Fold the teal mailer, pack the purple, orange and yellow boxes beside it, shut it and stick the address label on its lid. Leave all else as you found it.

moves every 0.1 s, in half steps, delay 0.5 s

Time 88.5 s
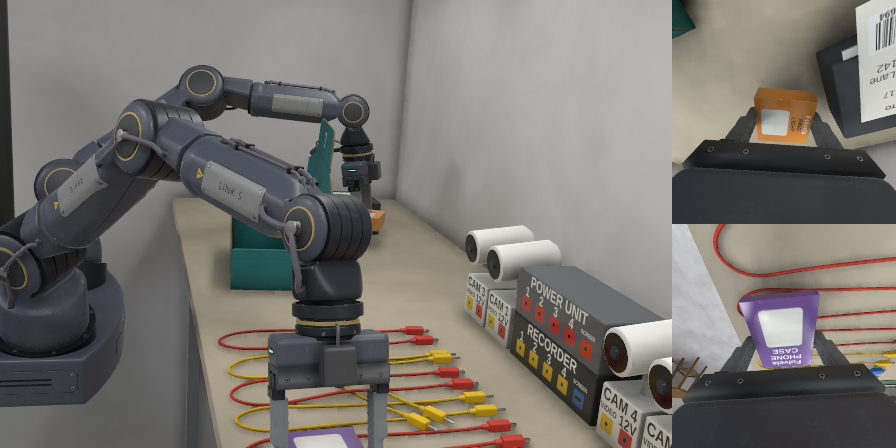C515 R509606425508596473596500529084e449541498 L523603665517598496524500597074e433544667

R472492619500460500500 L380494503499482502500
R473494622502460501500 L386498483499480502500
R473494617502462501500 L403500454499480502500
R473494617502462501500 L437504418500486500500
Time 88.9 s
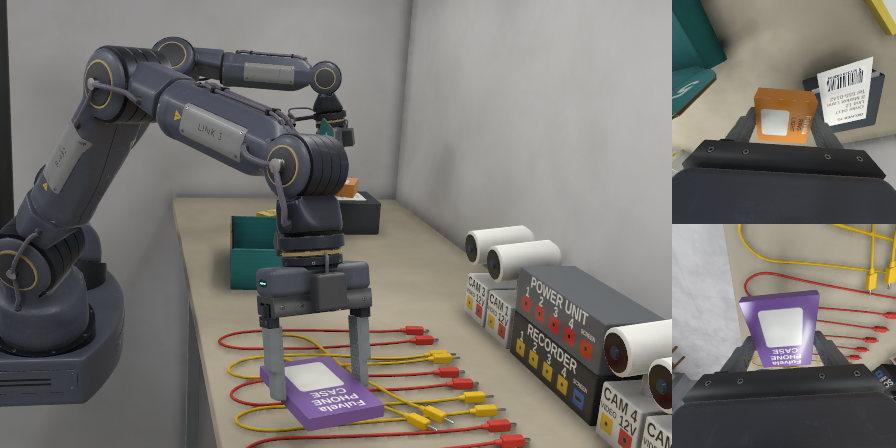C515 R505599447515596476585500552084e433524508 L503592669518598498512500599074e410528670

R473494617500462500500 L480510394500490500500
R474496620500462500500 L509514380499494502500
R473494622502462501500 L521514376499496502500
R471494618502462501500 L522512379500496500500
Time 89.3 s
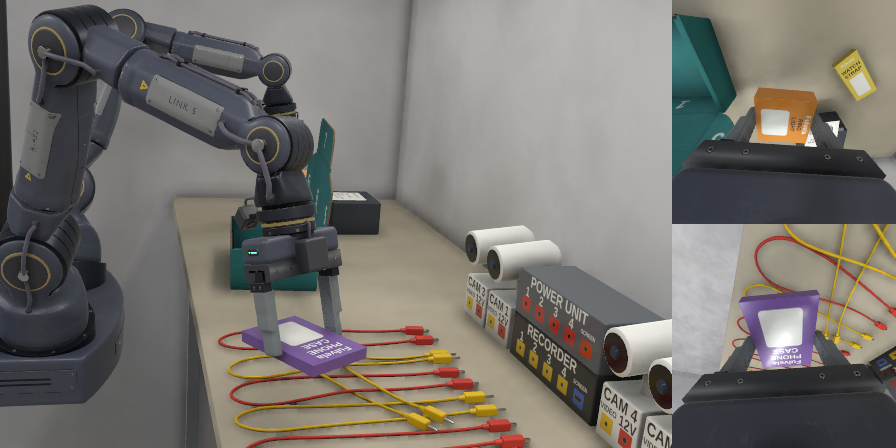C515 R500598474521596482566500575084e415517510 L478591667518598500497500600074e387519668

R472494616502462501500 L522512379500496500500
R471492621502460501500 L516508405
R472494619500460500500 L505504457
R472494619500462500500
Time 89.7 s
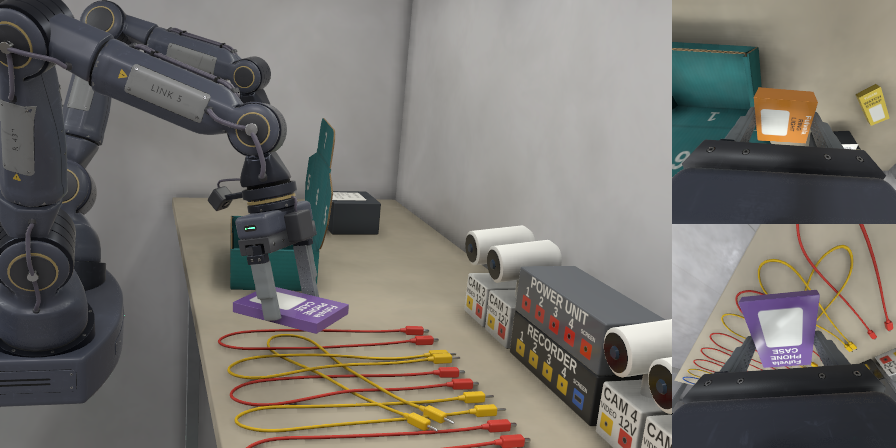C515 R495597500526596488541500591084e404516508 L474594644518598502490500599074e392518664

R470492622502462501500 L498498503
R476494592502470501500
R488498543
R496498509500496500500
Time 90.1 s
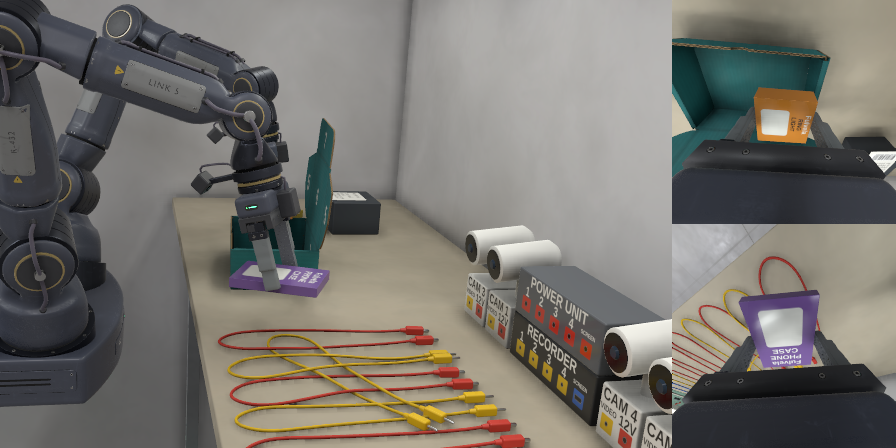C515 R489596526528596497512500599084e401516507 L478596621517599503487500599074e402519658

hold
hold
hold
hold
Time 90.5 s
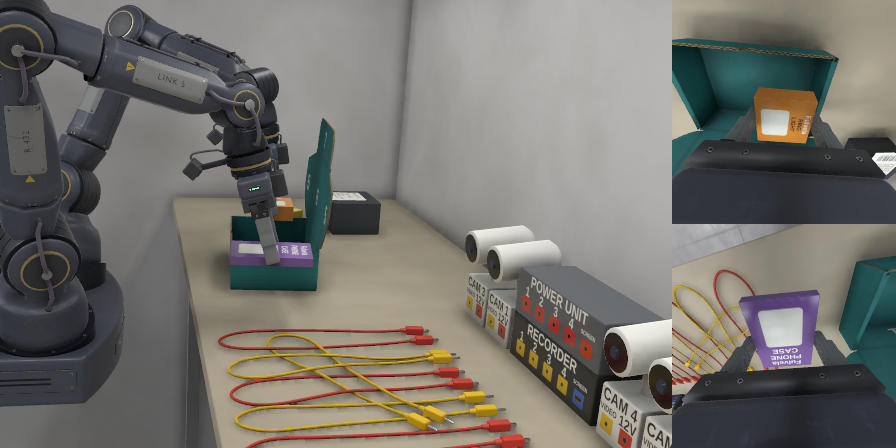C515 R484595548528596503488500599084e404516508 L478596622517598502487500599074e402519659

R499500497
hold
hold
hold
L500536500499498497500
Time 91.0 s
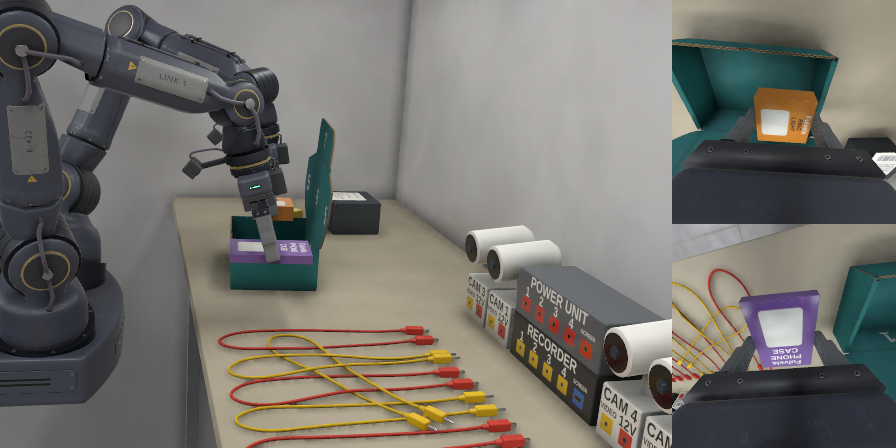C515 R484595549527596503487500599084e404516508 L478596622517598502487500599074e402519659

L501574498501498496500
L498588499e532516503
L498580499
L497562501
L497538501500500500510
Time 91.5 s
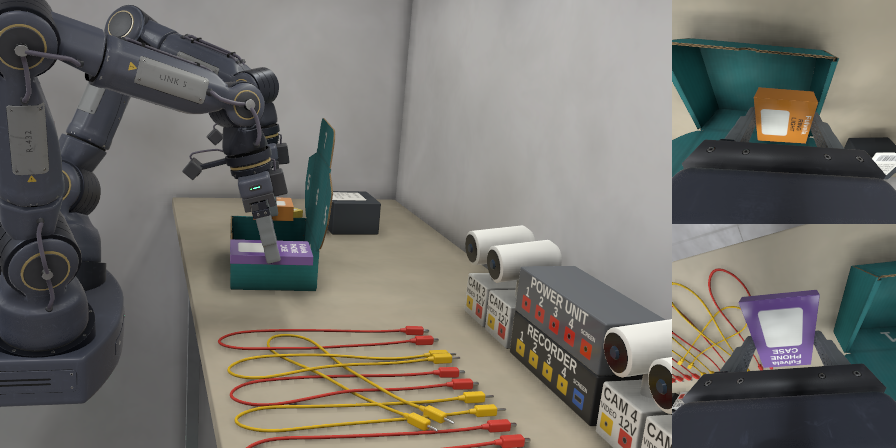C515 R485595548527596503487500599084e404516508 L478597621518598502487500599074e403520659

L498516499
hold
hold
hold
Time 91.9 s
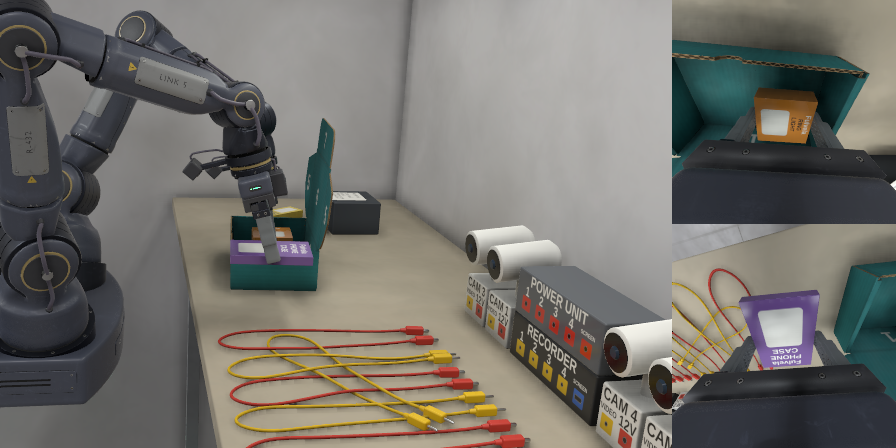C515 R485595548527596503487500599084e404516508 L478616621519598503487500599074e409523658

hold
R499498509 L497490498
R496500548 L493456488
R491502591 L490418479
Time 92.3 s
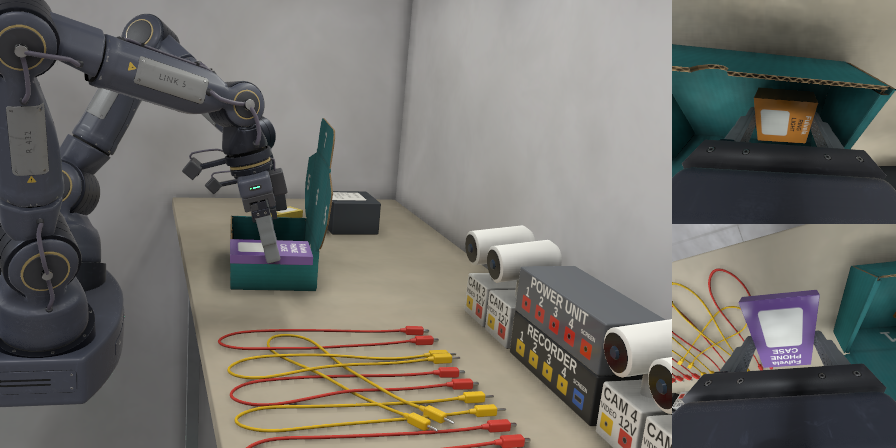C515 R485595548527596503487500599084e404516508 L478619621519598503486500599083e411523658

R490502611 L488400489498498499500
R490504614 L485406514500492500497
R491504613e547496563 L484438562500484500497
R491504613e542498570 L486470602500478500500
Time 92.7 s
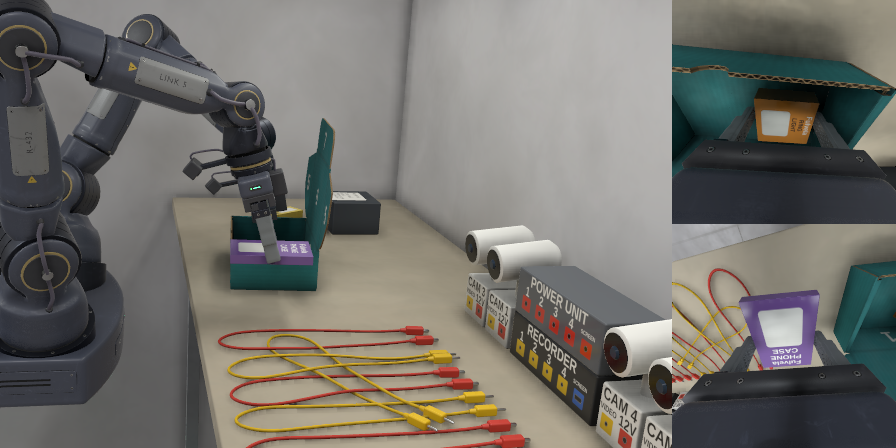C515 R485595550527596503487500599084e406516509 L478618621519598503486500599084e409522658

R490508611 L487488626499474502500
R491518598 L485496632499474502497
R495544557 L486498631500474500500
R496570519 L488498632502472501500
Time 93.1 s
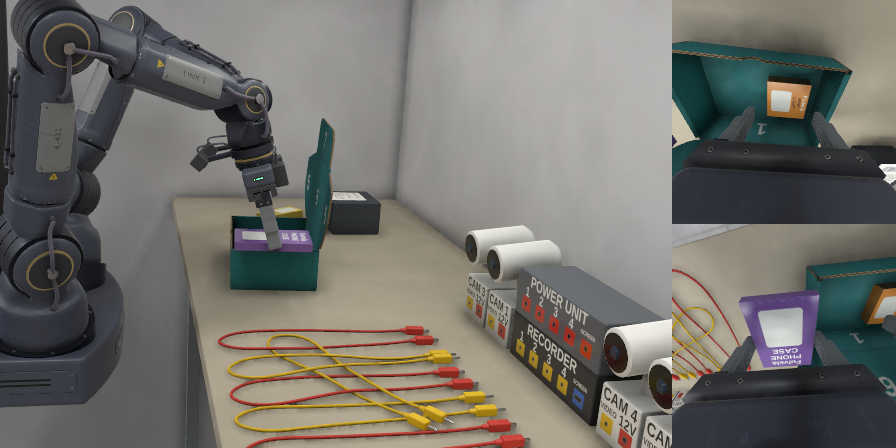C515 R483596574527596503487501599084e417515521 L476598621519598503483500598084e398519660

R498580499 L492502633502470501500
R499574497 L497508629500468500497
R498556499 L503512630500466500500
R497534498502500501510 L506516627502468501497
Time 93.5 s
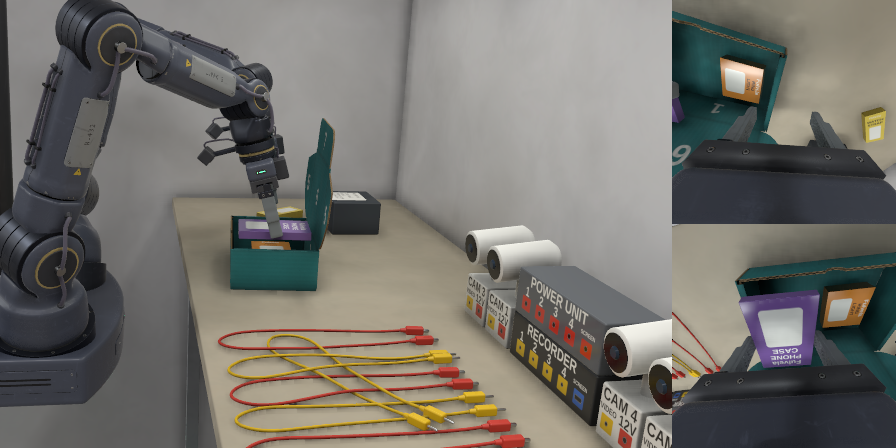C515 R482600596527596503487501599084e425516535 L473596649518598506464501593078e388518664

R498514496 L506516627502466501500
R498496499 L506516620502468501500
R493456510 L505510571501480498500
R486416517499498497506 L501502523
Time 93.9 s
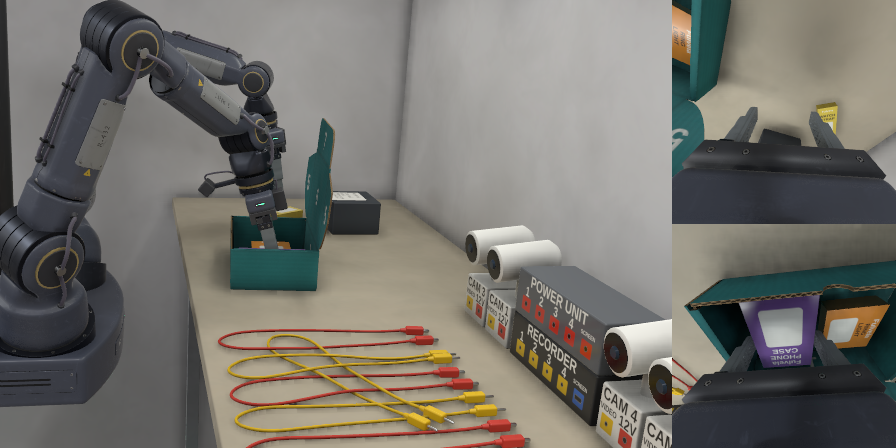C515 R482616597527596503487501599084e430518541 L473597678515598509443501582075e389520668

R483396508499492497500
R487398491498484499500
R497412462496464499500
R506424438494446498500
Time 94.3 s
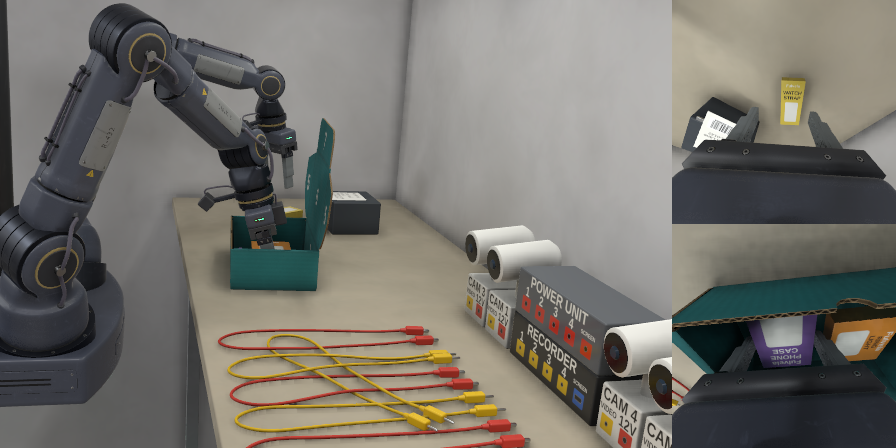C515 R482618598527596503487500599093e429518540 L475601705511599513426500567072e396524673

R509434426492438497500
R508442424492434497500
R512448426492432497497
R519452433491434496500
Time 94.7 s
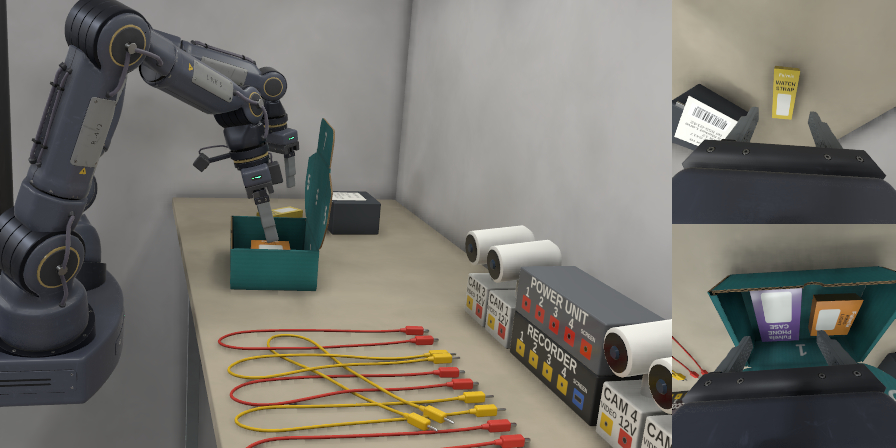C515 R479596598528596505477501597094e422515530 L475601706512598513425501566072e396524672

R531456444491434496497
R544464457491432496500
R561472474492432497497
R571480488493434496500 L498498499
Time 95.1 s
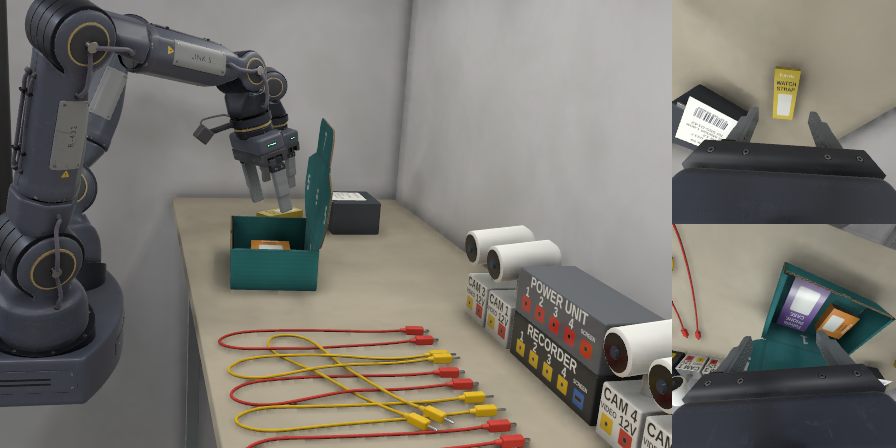C515 R481583582525596513435507576090e413515516 L475601706512598513425501566072e396524672

R577486497492434494497
R578486500492438494500
R549492499495462497497
R513498499
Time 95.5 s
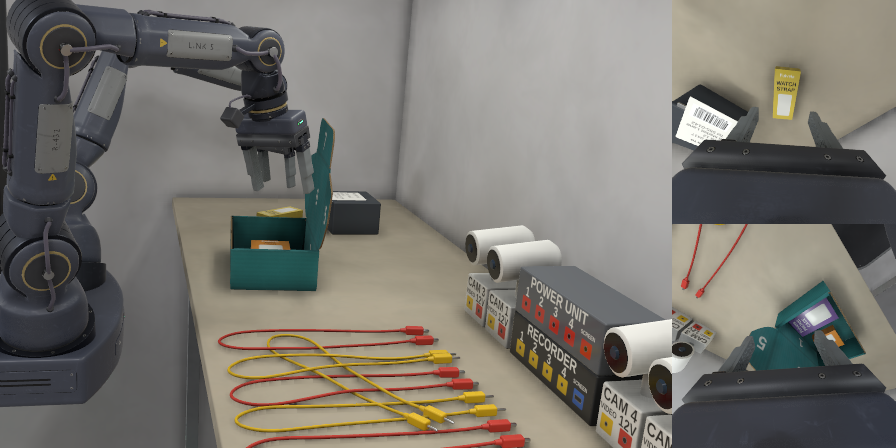C515 R489574571520596519407512534084e416516515 L475601705512598513425501566072e396524673

R497498501501498498497
hold
R498500499500500500497
hold
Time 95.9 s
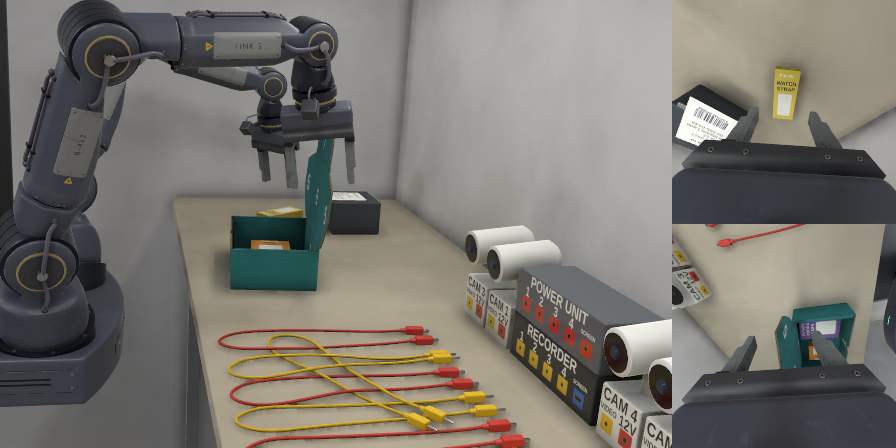C515 R506571570513597521402515489078e430519522 L475601706512598513425501566072e396524672

R498498499500500500497
hold
R498498499500500500497 L499498497
hold
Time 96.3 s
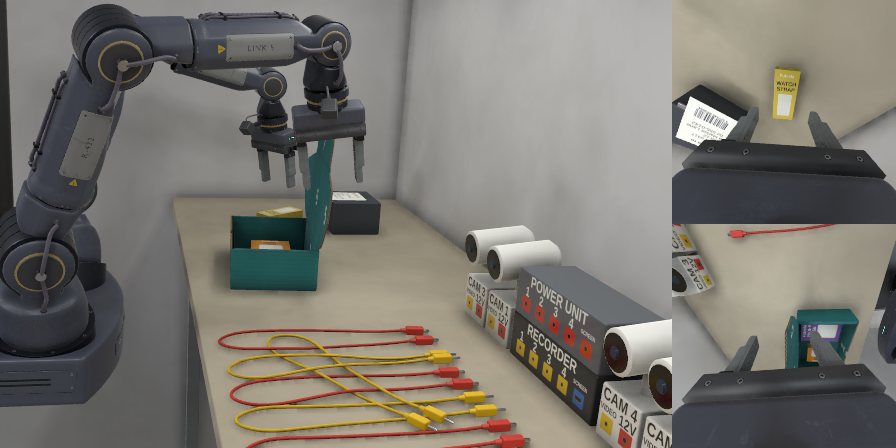C515 R506571570513597521402516487072e430519521 L475601705512598513425501566072e396523672

R498500499500500500497
hold
R497500498500500500497
hold
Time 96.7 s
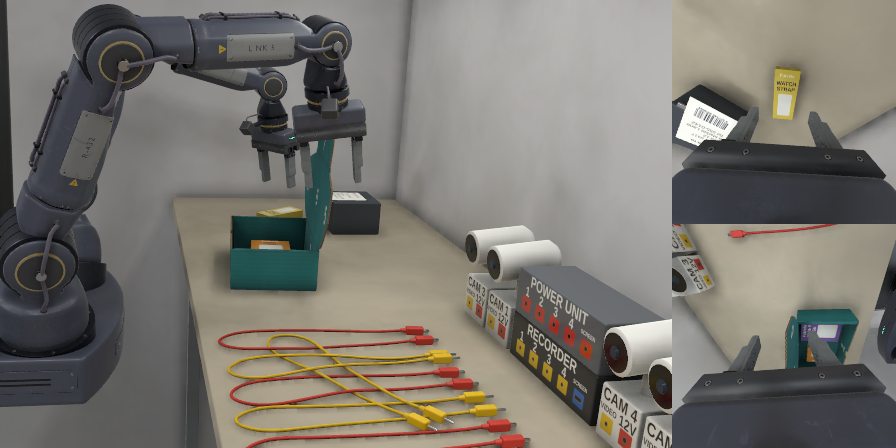C515 R507571570513597521402516486066e430519522 L475601705512598513425501566072e396523672

R498498499500500500497
hold
R498498499500500500497
hold
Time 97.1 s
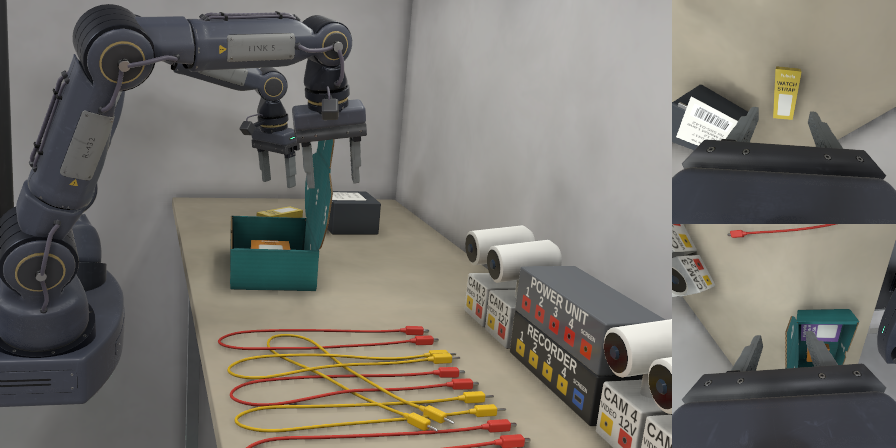C515 R507571571512597521402515486060e430519522 L475601705512598513425501566072e396523672

R498498499501500498497
hold
R498500499500500500497 L498500499
L501526503500502500500
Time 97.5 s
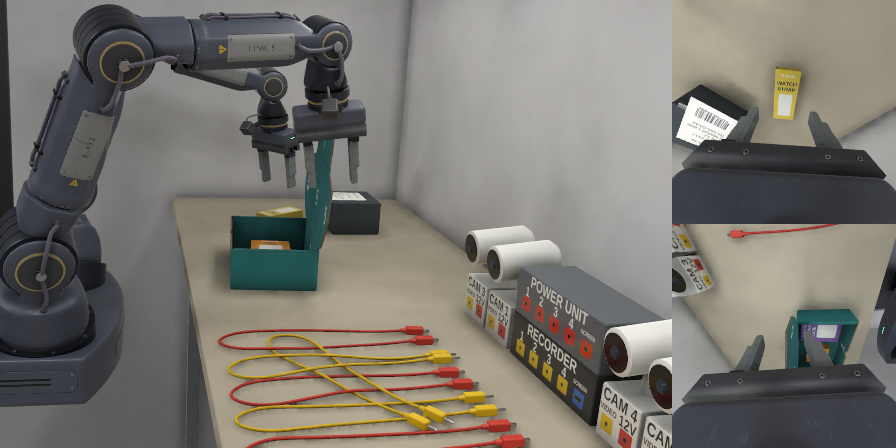C515 R507571570512597521402515486054e430519522 L475601705512598513425501566072e396523672

R498498499500500500497 L503562509
R498498499 L505568511
L503556507e519518518
L502548504e516516518
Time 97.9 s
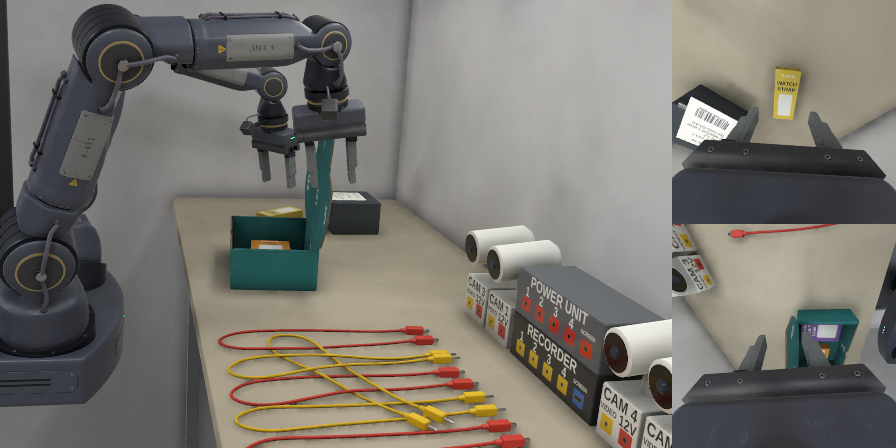C515 R506571570513597521402516486048e430519521 L475601705512598513425501566072e396524672

L502544504500502500497
L502526501
L499510502
hold
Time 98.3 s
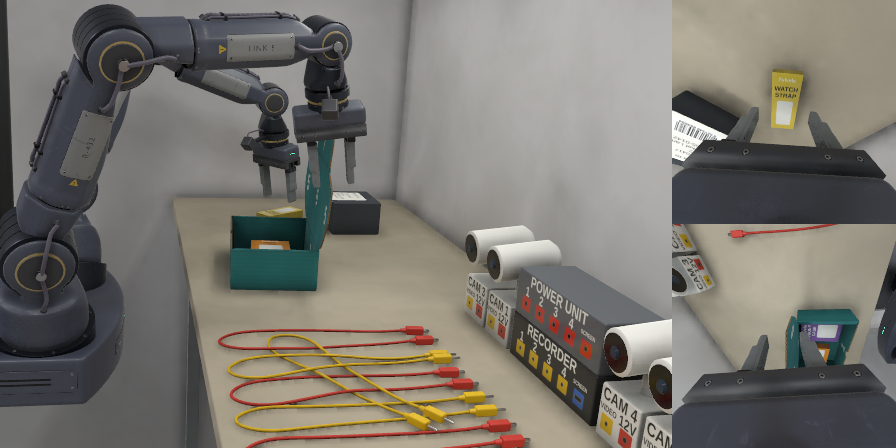C515 R507571571513597521402516486045e430519522 L476612707512598513425500566072e400527675

L498496499500498500497
hold
L498498499500500500497
hold
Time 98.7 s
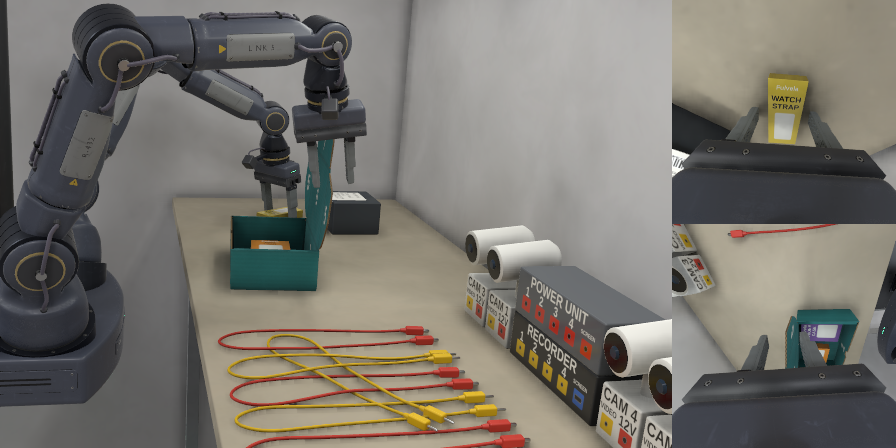C515 R507571570513597521402516486045e430519521 L477620708512598513426500567071e402529677

L498498499500500500497
hold
L498498499500500500497
hold
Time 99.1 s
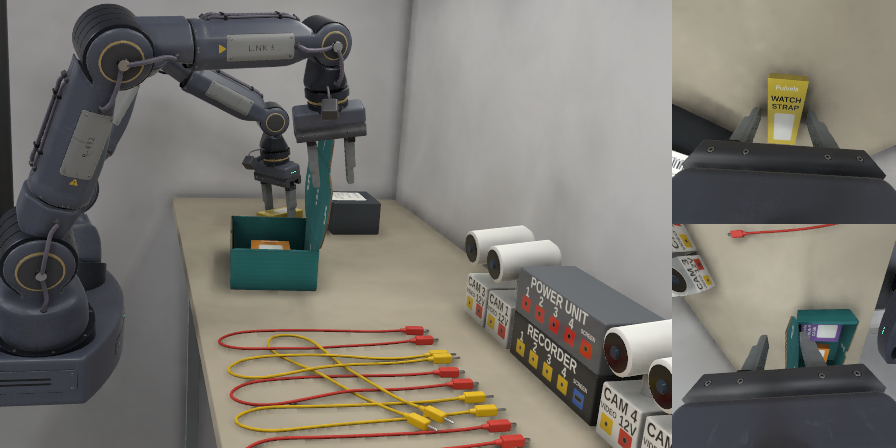C515 R507571570513597521402516486045e430519521 L477620708512598513425500567063e403529677

L498498499500500500497
hold
L498498499501500498497
hold
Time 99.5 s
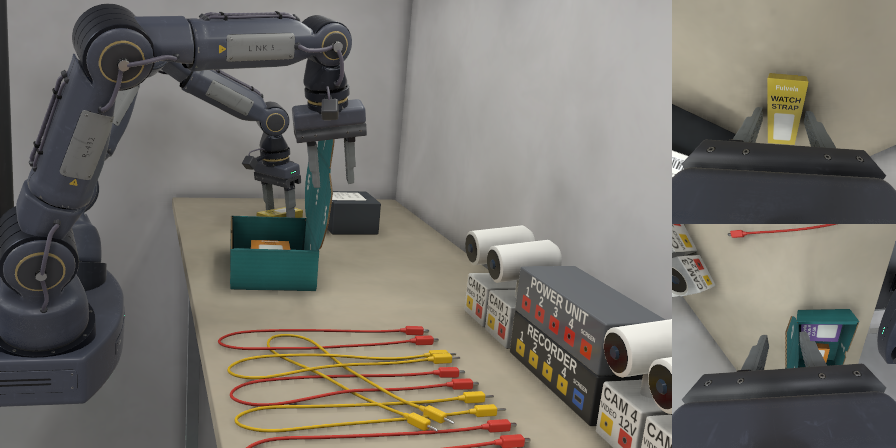C515 R507571570513597521402516486045e430519521 L477620708512598513425500567057e403529677

L498498499500500500497
hold
L498498499500500500497
L498498499
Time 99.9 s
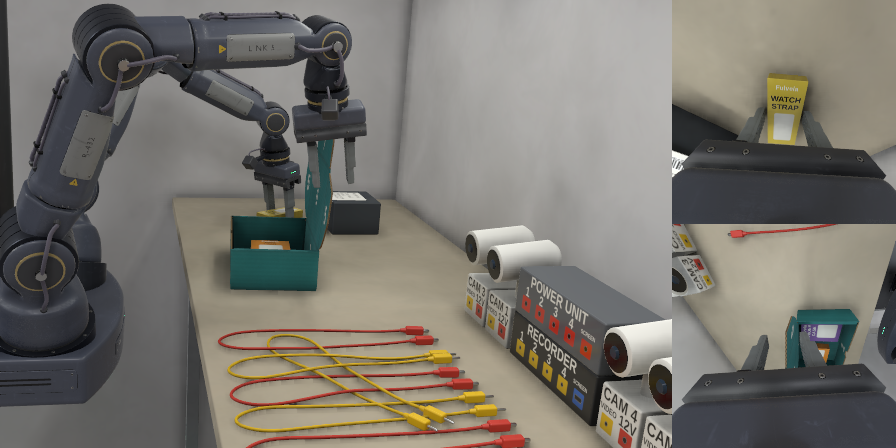C515 R507571570513597521402516486045e430519521 L477620708512598513426500567051e402529677

L498498499500500500497
hold
L498496499
L498464499
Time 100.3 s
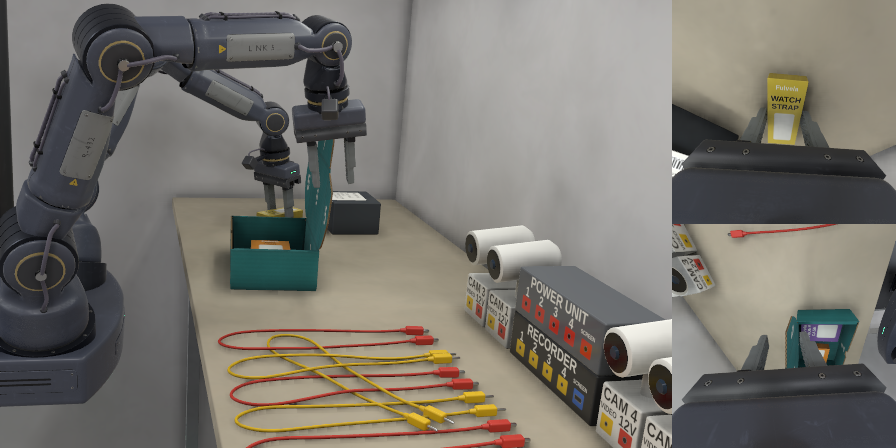C515 R507571570513597521402516486045e430519521 L477620708512598513426500567045e402529677

L498424496500502500500
L496408478500510500500
L491412453500520500500
L485436422500532500500
L480460394500544500500
L477478385500548500500
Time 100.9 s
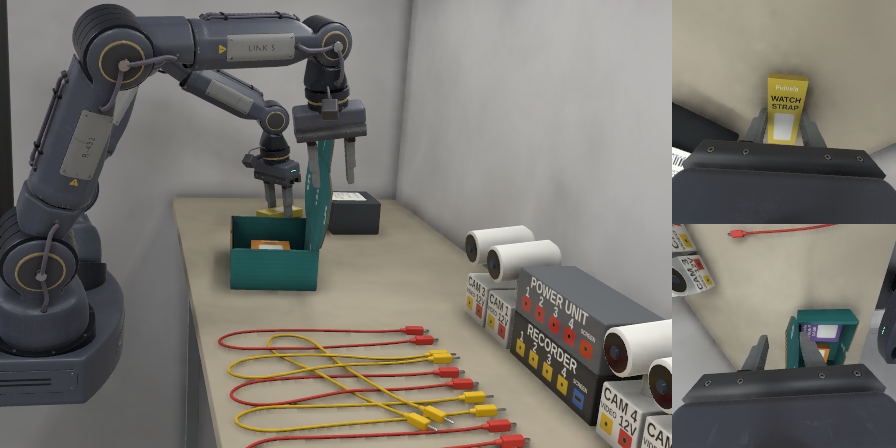C515 R507571571513597521402516486045e430519521 L477615708512598513426500567044e400527676

L479484382500548500500
L487488377500542500500
L495490376500534500500
L504494380499524502500
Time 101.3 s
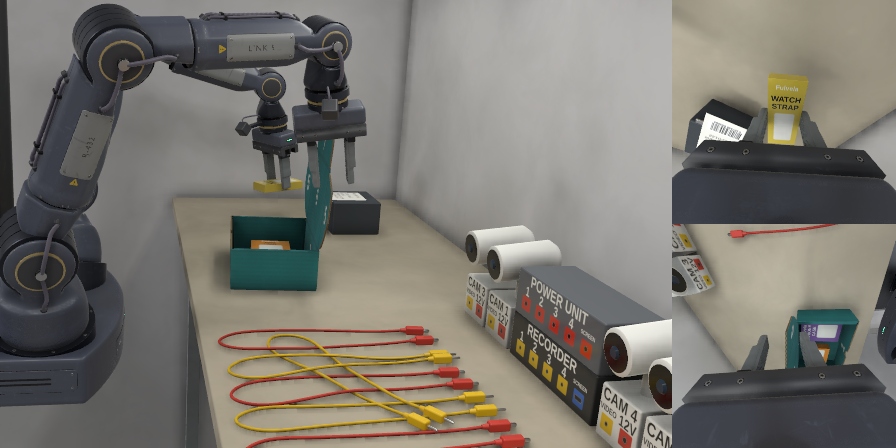C515 R507571570513597521402516486045e430519521 L474599695514598510440500580044e390521670

L512498380499516502500
L517502379500510500500
L520502381498506499500
L522502379498504499500
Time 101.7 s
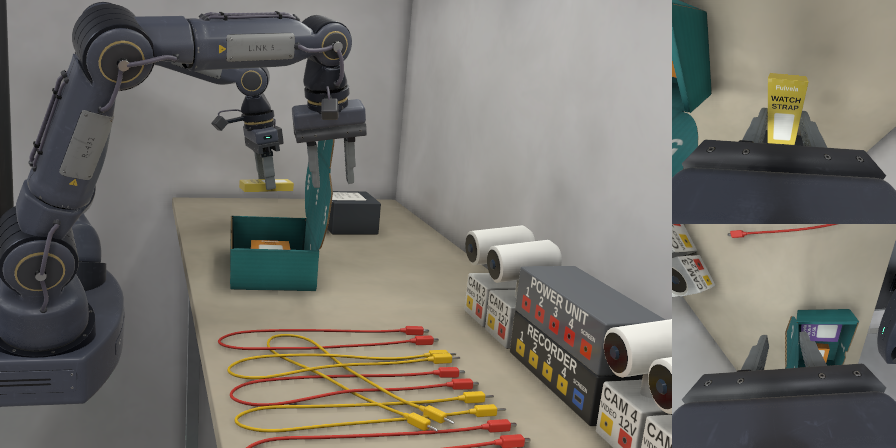C515 R506571570513597521402516486045e430519522 L471596669517598506469500595044e384518666

L524502383500504500500
L523502380500506500500
L523502380498506499500
L522500382498504499500
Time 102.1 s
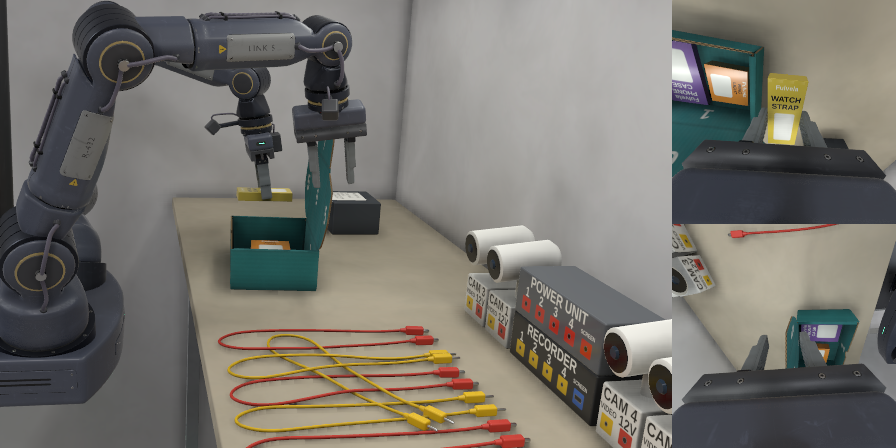C515 R507571570513597521402516486045e430519522 L473596643517598504480500598044e392518663

L522502386498504499500e565520450
L512502426500504500500
L504500473
hold
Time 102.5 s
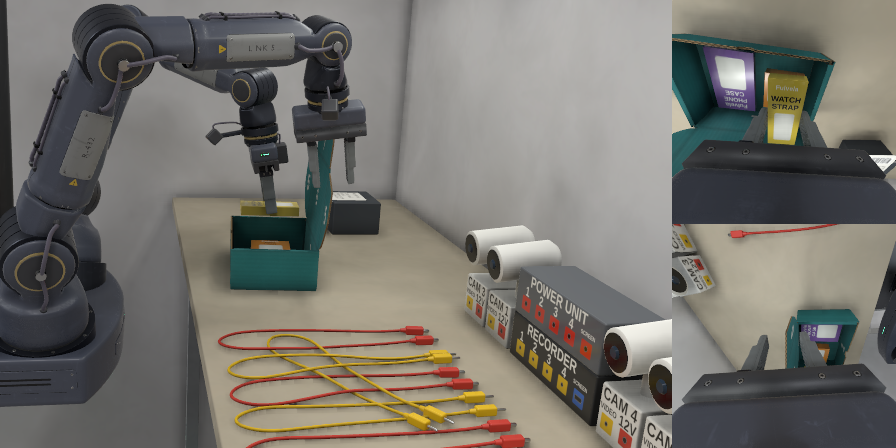C515 R507571570513597521402516486045e430519522 L478596616517598503484499599044e406520655

L498498503498500499500
hold
L499500502
L499524502
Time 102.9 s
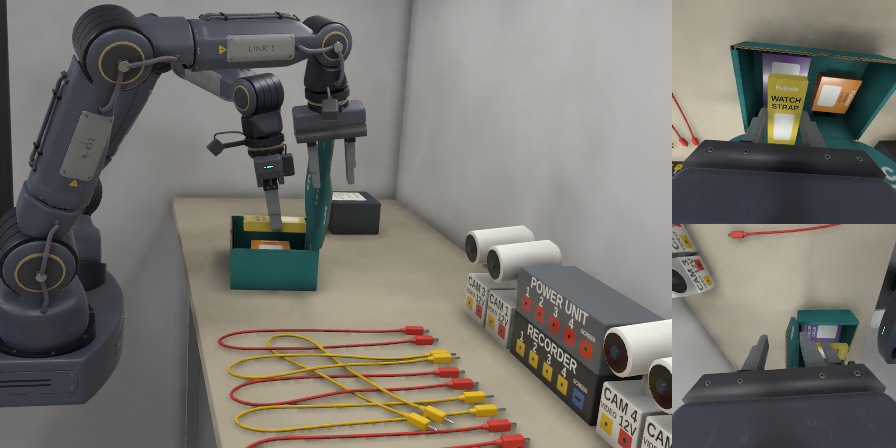C515 R507571570513597521402516486045e430519522 L482597596517599503487499599044e415523647

L499556502
L499572502
L499572502
L499554502
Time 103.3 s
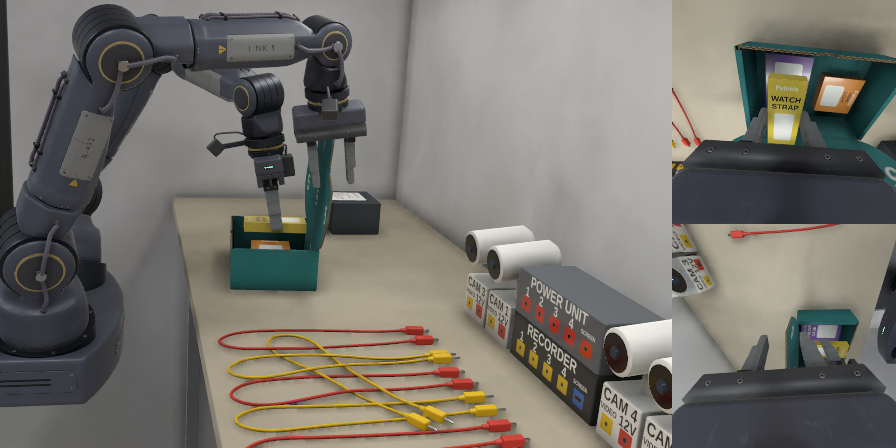C515 R507571570513597521402516486045e430519522 L482597597517598502487500599044e415523647

L497534501500500500510
L497514501
hold
hold
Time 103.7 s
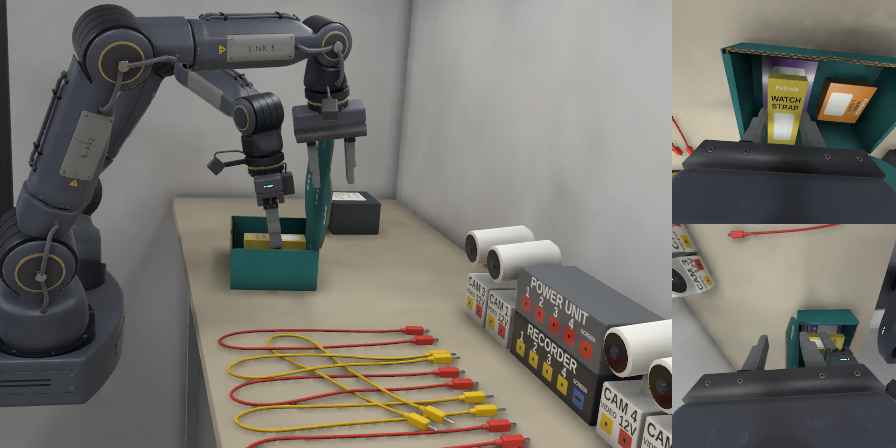C515 R507571570513597521402516486045e430519522 L482609597517598502487500599044e419525646

hold
hold
L497496501
L493464500
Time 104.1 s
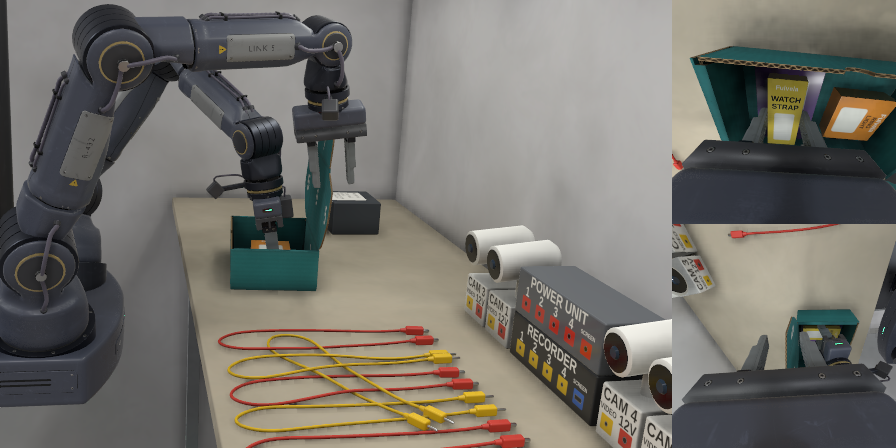C515 R507571570513597521402516486045e430519522 L482616597517598502487500599044e421526646

L487424498
L481402514501508498500
L481402535501518498497
L481420567502532497500
L481438596505546496500
